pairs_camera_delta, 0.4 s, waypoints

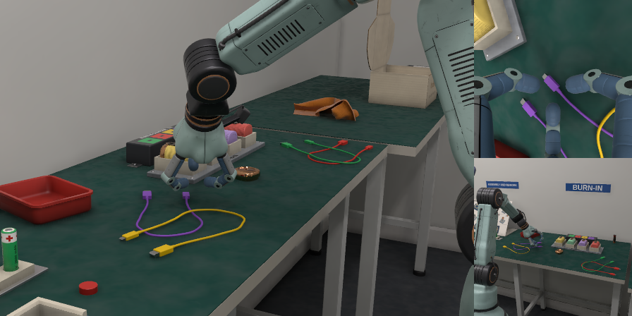R -74 38 1184, -13 67 73, 17 74 -65, 33, tips 0 -25 133, 21 12 133, -21 12 132. Base. Camera 381, 3 -97 -26

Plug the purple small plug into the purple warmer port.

position x=+0 y=+8 z=+5 rotation rx=+0.0 ry=+0.1 rz=+0.1 grip=-2 thumb thumb_x=+0 thumb_y=+3 thumb_z=+0 index index_x=-2 index_y=-1 index_z=+0 middle middle_x=+2 middle_y=-1 middle_z=+0 | base forward=+0 left=+0 turn_left=+0.0
